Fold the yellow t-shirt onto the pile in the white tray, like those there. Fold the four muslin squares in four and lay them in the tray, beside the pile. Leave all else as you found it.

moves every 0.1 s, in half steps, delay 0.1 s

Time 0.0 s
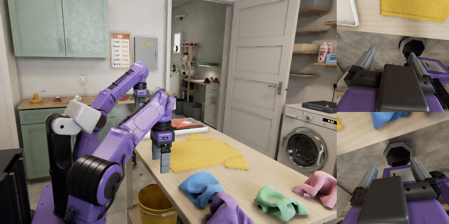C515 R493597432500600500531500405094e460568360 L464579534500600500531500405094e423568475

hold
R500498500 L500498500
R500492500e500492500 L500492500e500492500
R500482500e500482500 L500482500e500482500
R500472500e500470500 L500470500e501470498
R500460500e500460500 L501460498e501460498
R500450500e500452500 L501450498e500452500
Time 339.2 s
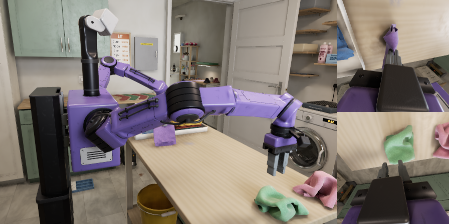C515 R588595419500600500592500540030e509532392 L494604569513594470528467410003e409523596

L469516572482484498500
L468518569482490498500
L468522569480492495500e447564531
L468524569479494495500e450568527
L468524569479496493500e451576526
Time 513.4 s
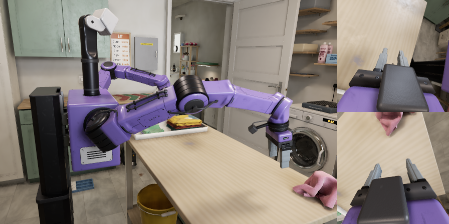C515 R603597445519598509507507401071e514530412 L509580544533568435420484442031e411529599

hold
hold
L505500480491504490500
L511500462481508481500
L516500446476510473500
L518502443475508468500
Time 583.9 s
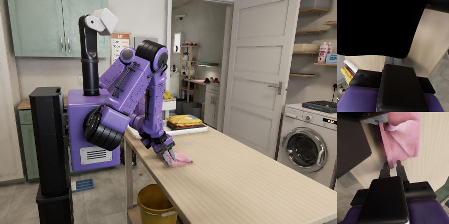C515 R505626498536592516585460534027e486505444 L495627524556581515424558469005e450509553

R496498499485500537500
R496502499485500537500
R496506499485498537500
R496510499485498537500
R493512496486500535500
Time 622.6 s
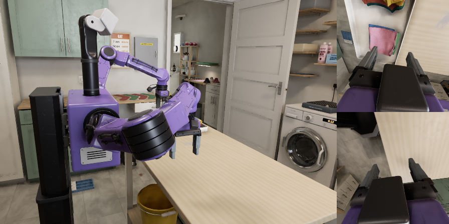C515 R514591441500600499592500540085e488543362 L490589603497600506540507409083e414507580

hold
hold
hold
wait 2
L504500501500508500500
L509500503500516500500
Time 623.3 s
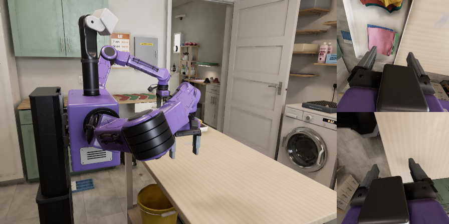C515 R514591442500600500592500540085e488543362 L490589603497600506540507409086e415507580

L518500504498530499500
L524500504497538501500
L528500503496546501500
L530502504496548501500
L530504504496548499500e514528526
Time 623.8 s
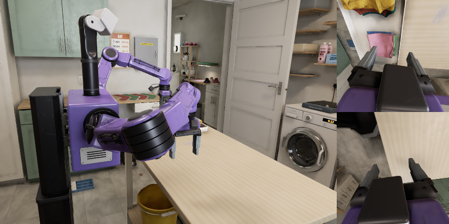C515 R514591442500600500592500540085e488543362 L494589604498600505518505402086e417510584

L530504504498548499500e515528524
L530504506498548499500
L532504505497550501500
L532506505496550501500
L532506505496550501500
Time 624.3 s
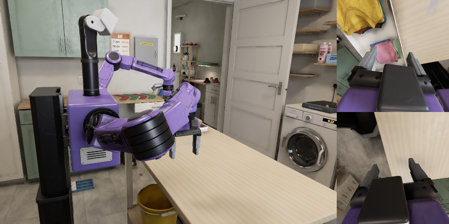C515 R514591442500600500592500540085e488543362 L500590605499600503484503401086e421516588

L532506505496548499500
L533506503496548499500
L533506503498548499500
L532506505498550499500
L532506505498550499500
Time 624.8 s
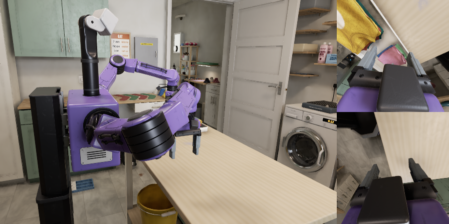C515 R514591442500600500592500540085e488543362 L506591605500600501455500411086e426519590

L532508505500550500500
L533510503500550500500e529528508
L533512503500548500500
L533512503500548500500
L533514503500548500500
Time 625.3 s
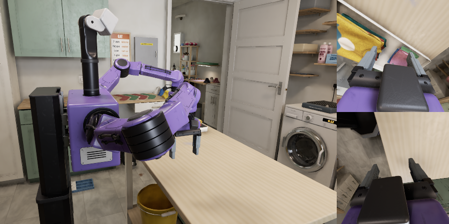C515 R514591442500600500592500540085e488543362 L513593606500600500427500432086e432524591

L533514503500550500500
L533514503500550500500
L533516503500550500500
L535516503501548498500
L535518503501548498500
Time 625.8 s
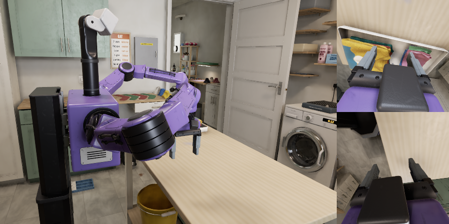C515 R514591442500600500592500540085e488543362 L520596607499600500407499464086e440530590

L535518503501548498500
L530518504500544500500
L527514503500540500500
L522512503500530500500
L516508501500524500500
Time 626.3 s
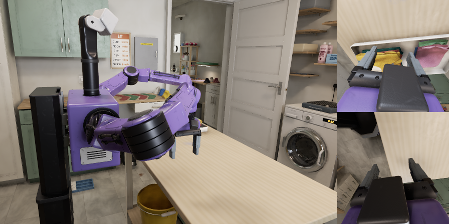C515 R514591442500600500592500540085e488543362 L526599607499600500400499492086e445535589

L511506499
hold
hold
hold
L492496504499492497497
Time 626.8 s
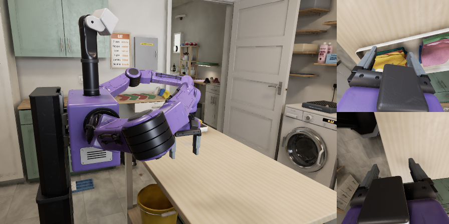C515 R514591442500600500592500540085e488543362 L528600607499600500400499502086e447537588

L485492507498484499493
L474486514498472499500
L464484517496464499496e466486518
L459482520496458499500e459486522
L455484520496454499496
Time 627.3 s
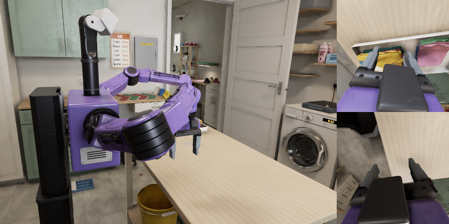C515 R514591441500600500592500540085e488543362 L524598610500600499401500487075e442534591

L452486522496452501500
L452490522496452501495
L450492521494452500500
L449494520494454500496
L449496520494454500500
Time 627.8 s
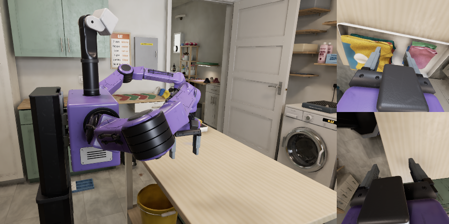C515 R514591442500600500592500540085e488543362 L515596614502600496410500456062e432531595

L448496522496454501497
L448498522493454502500
L449500520493454502497
L449502520489454502500e457504515
L449506520486454504500e457508515
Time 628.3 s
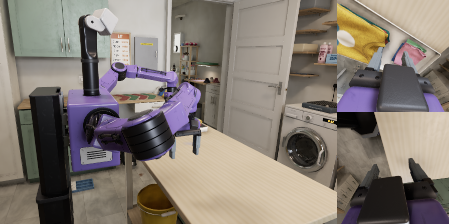C515 R514591442500600500592500540085e488543362 L505595618503600493429497429056e423529597

L449508520484456503500e459510515
L446512522484456505495e457512515
L444514521485456506500
L442518522485456506497
L444518523486456504500
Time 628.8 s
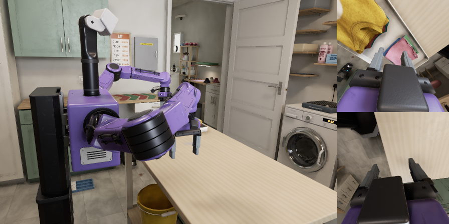C515 R514591442500600500592500540085e488543362 L494597623505599483455487412048e413532600

L444520521484456503500
L447520520484456503500
L447522518484456505495
L452522515484456505500
L458522513484456505497
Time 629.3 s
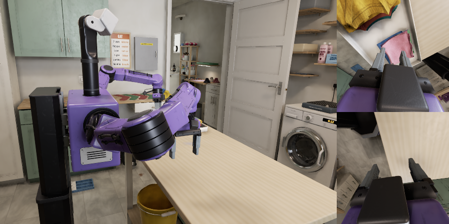C515 R514591442500600500592500540085e488543362 L483601627509596475484477404043e404535603

L463522510485456506500e459524507
L464524507485456506497e459526507
L458536505483456507500
L450550504481458506500
L453556503482462509500
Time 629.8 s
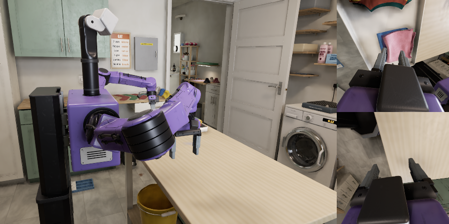C515 R514591442500600500592500540085e488543362 L475607629514594468515466407037e395541604

L462556500485468507497
L475546498487474506500
L486536497490480505500
L494522500
L497512501497494503500
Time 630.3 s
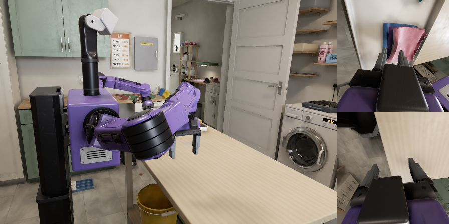C515 R514591442500600500592500540085e488543362 L469616629517591462534458416034e391545605

hold
L500500500
hold
hold
hold
L503512492
